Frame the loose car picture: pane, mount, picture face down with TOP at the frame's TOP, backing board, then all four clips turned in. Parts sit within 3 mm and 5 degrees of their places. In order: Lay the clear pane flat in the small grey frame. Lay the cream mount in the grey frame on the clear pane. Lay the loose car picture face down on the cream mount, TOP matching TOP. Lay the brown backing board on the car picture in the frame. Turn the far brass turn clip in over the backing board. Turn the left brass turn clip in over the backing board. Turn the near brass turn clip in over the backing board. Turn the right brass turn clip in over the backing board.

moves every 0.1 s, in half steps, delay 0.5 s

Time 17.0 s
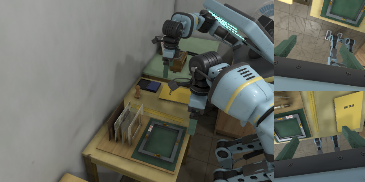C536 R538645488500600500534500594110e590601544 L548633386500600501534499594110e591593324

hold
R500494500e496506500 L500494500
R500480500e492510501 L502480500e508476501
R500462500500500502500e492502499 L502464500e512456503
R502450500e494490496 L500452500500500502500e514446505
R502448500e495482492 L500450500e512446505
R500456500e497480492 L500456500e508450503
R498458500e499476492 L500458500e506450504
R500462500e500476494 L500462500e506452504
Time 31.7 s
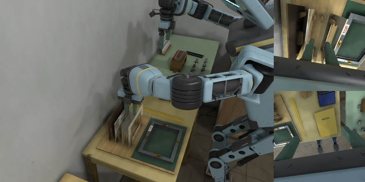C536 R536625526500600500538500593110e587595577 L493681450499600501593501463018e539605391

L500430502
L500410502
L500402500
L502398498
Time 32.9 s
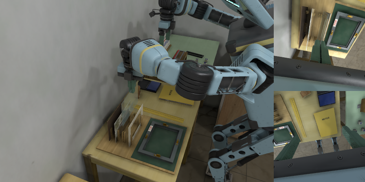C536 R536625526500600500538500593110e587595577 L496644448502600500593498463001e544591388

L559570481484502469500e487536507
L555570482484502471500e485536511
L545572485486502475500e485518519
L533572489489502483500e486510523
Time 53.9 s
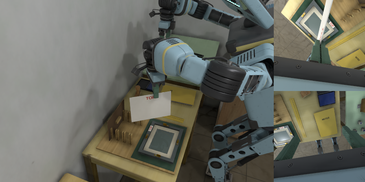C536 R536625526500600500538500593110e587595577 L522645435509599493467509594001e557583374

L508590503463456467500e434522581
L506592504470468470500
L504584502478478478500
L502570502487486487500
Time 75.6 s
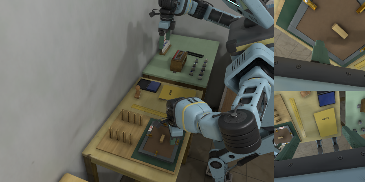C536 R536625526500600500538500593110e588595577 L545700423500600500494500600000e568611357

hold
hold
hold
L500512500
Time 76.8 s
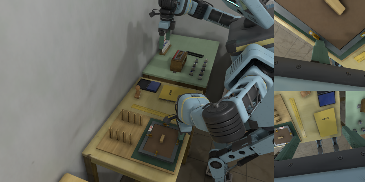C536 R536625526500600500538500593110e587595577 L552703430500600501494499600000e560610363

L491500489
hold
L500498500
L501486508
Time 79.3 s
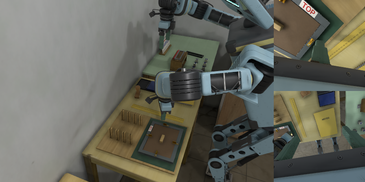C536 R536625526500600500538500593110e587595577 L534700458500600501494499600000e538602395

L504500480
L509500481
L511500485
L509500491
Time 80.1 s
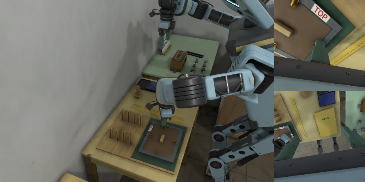C536 R536625526500600500538500593110e587595577 L535703451500600501495499600000e541603388

L492462505
L492464503
L496478502
hold
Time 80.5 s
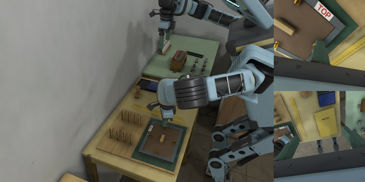C536 R536625526500600500538500593110e587595577 L535702450500600501495499600000e542603387

hold
hold
L494492476500500500540
L492484450500500500540e534506443
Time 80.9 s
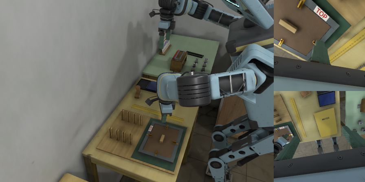C536 R536625526500600500538500593110e587595577 L534695451500600501495499600000e543599386

L490476427500500500540e552512422
L487470409500500500540e571516408
L486468401500500500540e583526407
L488468399498498498540e588542413
L486464399498498498540
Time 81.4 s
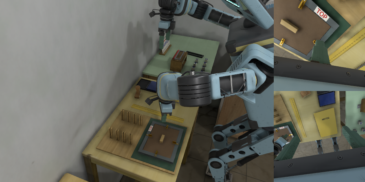C536 R536625526500600500538500593110e587595577 L533694448500600501495499600007e546600380

L486466397498500498538
L486468397
L486466399500500500500
L486466399
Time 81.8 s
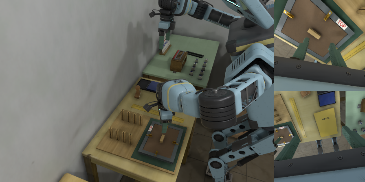C536 R536625526500600500538500593110e588595577 L530687428500600501495499600065e564606361

L487468403
L488474421
L492480442
L496488470
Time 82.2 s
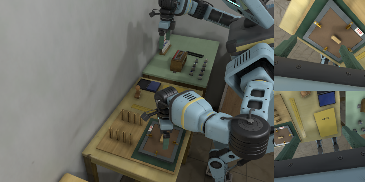C536 R536625526500600500538500593110e588595578 L527680407500600501495499600110e582620350

L497496490
hold
hold
hold
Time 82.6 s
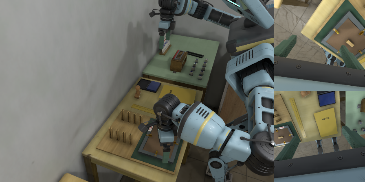C536 R536625526500600500538500593110e588595578 L525674388500600502495498600110e591628348

hold
hold
hold
hold
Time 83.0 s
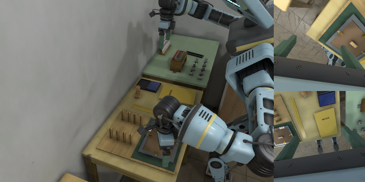C536 R536625526500600500538500593110e588595577 L524673386500600501495499600110e591628348

hold
hold
hold
hold
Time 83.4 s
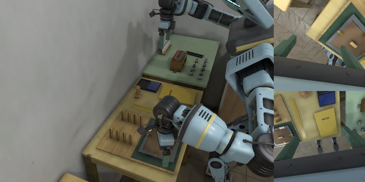C536 R536625526500600500538500593110e588595577 L524673386500600501495499600110e591628348

hold
hold
hold
hold
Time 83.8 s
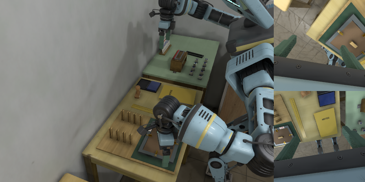C536 R536625526500600500538500593110e588595577 L524673386500600501495499600110e591628348

done
